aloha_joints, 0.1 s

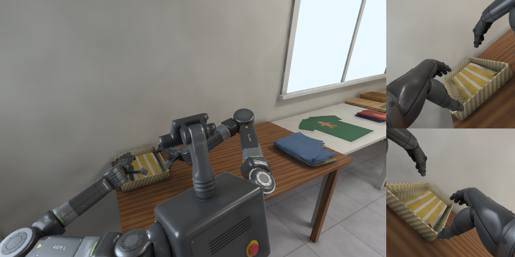R joints 133 36 -112 132 29 -74 104, 545 -62 143, 55 10 -83, 81 14 56, 90, tips 15 -5 125, 21 100 126, 4 99 125, -12 100 122, -28 100 105. L joints 97 53 -74 128 34 -56 62, 563 96 143, 51 -24 -83, -75 36 -56, 90, tips 15 6 125, 21 -99 126, 4 -99 126, -13 -100 122, -27 -99 105. Torso joints 129. Base. Camera -273 256 701, 77 -48 -41, -54 -84 -5
[1.701, 0.933, -1.293, 2.234, 0.599, -0.979, 1.088, 0.94, 0.015, 0.006, 0.125, 0.021, -0.099, 0.126, 0.004, -0.099, 0.126, -0.013, -0.100, 0.122, -0.027, -0.099, 0.105, 2.315, 0.631, -1.952, 2.300, 0.510, -1.294, 1.817, 0.93, 0.015, -0.005, 0.125, 0.021, 0.100, 0.126, 0.004, 0.099, 0.125, -0.012, 0.100, 0.122, -0.028, 0.100, 0.105, 0.129, 0.000, 0.000, 0.000]

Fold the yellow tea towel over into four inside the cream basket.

[1.708, 0.969, -1.280, 2.285, 0.612, -0.993, 1.098, 0.94, 0.015, 0.006, 0.125, 0.021, -0.099, 0.126, 0.004, -0.099, 0.126, -0.013, -0.100, 0.122, -0.028, -0.100, 0.105, 2.349, 0.655, -1.953, 2.357, 0.530, -1.317, 1.825, 0.93, 0.015, -0.005, 0.125, 0.021, 0.100, 0.126, 0.004, 0.099, 0.125, -0.012, 0.100, 0.122, -0.028, 0.100, 0.105, 0.130, 0.000, 0.000, 0.000]
